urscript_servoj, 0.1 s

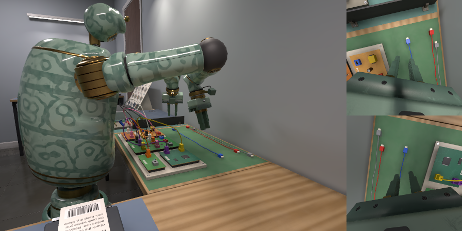R joints 117 23 -108 101 -125 108 106, 518 -132 910, 13 -28 -95, -90 -43 0, 25. L joints 124 28 -116 108 -118 100 109, 504 167 915, 12 26 -96, 90 -43 0, 25. Torso joints 236. Base. Camera 48 -824 1121, 41 89 -20, 91 -42 1
servoj([2.0355, 0.3989, -1.8923, 1.7640, -2.1889, 1.8820, 1.8576]) # right
rq_move(197) # right
servoj([2.1578, 0.4890, -2.0223, 1.8790, -2.0613, 1.7411, 1.9061]) # left
rq_move(197) # left
set_torso([0.236])
set_base([0.000, 0.000, 0.0000])

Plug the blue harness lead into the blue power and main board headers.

servoj([2.0238, 0.3190, -1.9951, 1.6671, -2.2585, 1.9643, 1.9663]) # right
servoj([2.1191, 0.3421, -2.1070, 1.7354, -2.1338, 1.8284, 2.0429]) # left
set_base([0.000, 0.000, -0.0003])
